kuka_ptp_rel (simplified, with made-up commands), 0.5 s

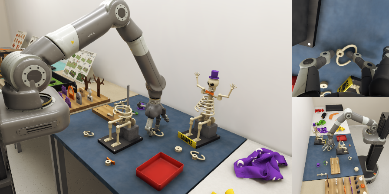R joints -12 56 -7 95 7 32 -40, 640 69 25, 5 2 -100, 89 45 5, 37, tips 0 -31 175, 30 124 157, 0 29 178, -30 125 157. Torso joints 834. Base. Camera -13 -755 636, 54 76 -37, 82 -56 5

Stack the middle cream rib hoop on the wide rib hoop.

PTP_REL {A1 0.02, A2 0.13, A3 0.03, A4 -0.09, A5 0.00, A6 -0.03, A7 0.02}
GRIP(14.6)
SET_thumb({thumb_x 0.0, thumb_y 11.5, thumb_z 0.6})
SET_middle({middle_x 0.0, middle_y -11.9, middle_z 0.1})
